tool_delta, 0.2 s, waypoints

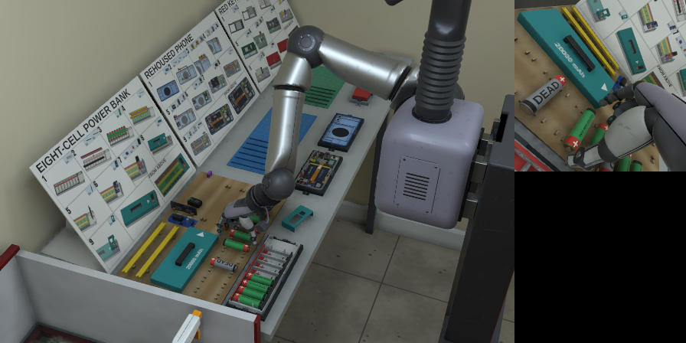R -60 1021 1085, 0 100 0, -92 0 40, 49, tips 13 -3 105, 13 81 105, 5 37 62, -8 34 55. Base. Camera 1065, -1 61 79, 100 1 0

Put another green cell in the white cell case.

R496505506500500500499t500500500i500499500m500500500r500500500 B500500500
